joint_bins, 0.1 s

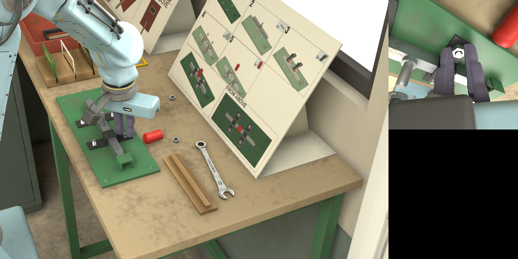R joints -16 16 14 122 -18 49 -25, 408 183 948, 1 1 -100, 71 -70 0, 12. Torso joints 460. Camera 111 -741 1667, 36 72 -60, 90 -43 2

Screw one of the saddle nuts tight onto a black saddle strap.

121 128 120 127 131 128 165 0 128
